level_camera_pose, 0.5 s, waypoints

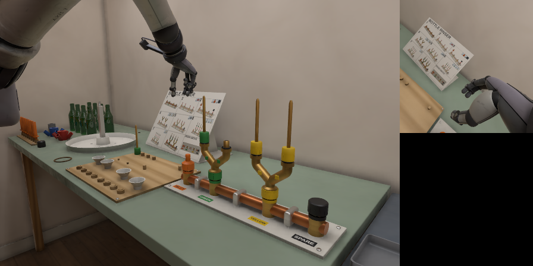R -60 43 823, -18 96 19, 68 -2 73, 38, tips 13 13 105, 20 64 105, 5 65 105, -8 34 55. Base. Camera 318, 0 20 98, 100 1 0
R485511456482596519568498573038t500500500i500500500m500500500r500500500 B500500500

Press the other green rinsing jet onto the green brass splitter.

R469520483479596520566499575039t500499499m500501500
